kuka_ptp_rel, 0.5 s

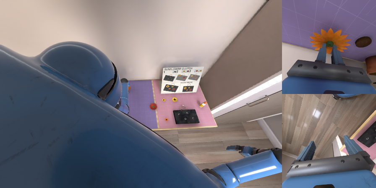R joints 26 18 94 0 -112 -26, 489 -416 235, 0 0 -100, 0 100 0, 94. L joints 51 10 69 -4 -54 9, 388 609 60, 22 36 -91, -85 52 0, 21. Torso joints 845. Base. Head 45 60. Camera 78 47 954, 35 35 -87, 71 -71 0

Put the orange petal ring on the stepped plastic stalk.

L: PTP_REL {A1 6.24, A2 0.45, A3 16.66, A4 1.21, A5 -17.00, A6 -2.65}
L: GRIP(0.2)
